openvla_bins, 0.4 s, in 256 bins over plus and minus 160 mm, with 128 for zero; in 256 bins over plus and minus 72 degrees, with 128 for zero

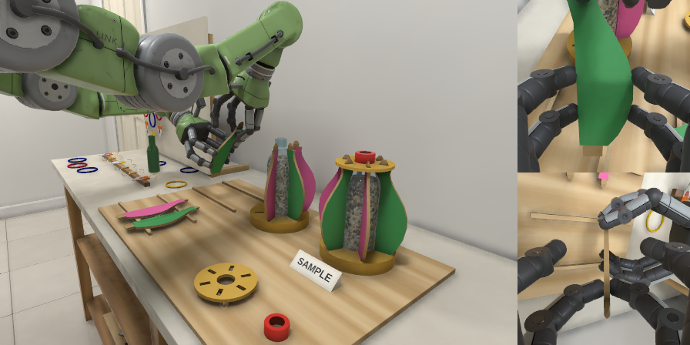R -63 -96 779, -40 74 55, -65 -65 40, 59, tips 18 -38 147, 18 38 146, -18 10 143, -18 -6 141. L -98 -41 830, 65 64 -41, -65 20 -73, 40, tips 19 28 146, 18 -28 146, -18 -28 146, -18 28 146. Base. Camera 1066, 1 -96 -27

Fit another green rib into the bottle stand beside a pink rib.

128 128 128 128 128 128 120 128 128 128 128 128 128 128 128 128 128 128 128 128 128 128 128 128 128 91 128 132 128 128 125 128 128 125 128 128 131 128 128 128 128
